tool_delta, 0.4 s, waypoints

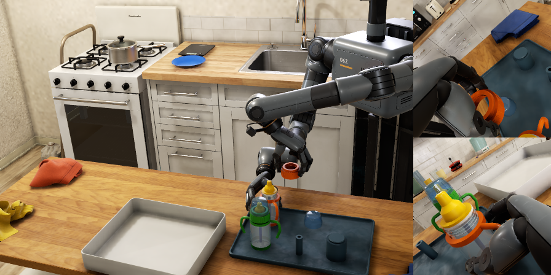R 130 959 1459, 35 41 -84, -92 -1 -39, 52, tips 17 11 124, 27 79 125, 6 81 125, -15 76 121. L 203 819 1441, 2 100 0, -92 1 38, 50, tips 17 -9 124, 26 -75 124, 6 -76 124, -13 -42 56. Base. Camera 1021, -3 43 90, 100 7 0

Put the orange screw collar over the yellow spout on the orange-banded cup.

R500500500500500500485t503534493i499482497m500489498r500496499 L511565510499501478485t503467494i498518496m500515496r500500500 B500500500
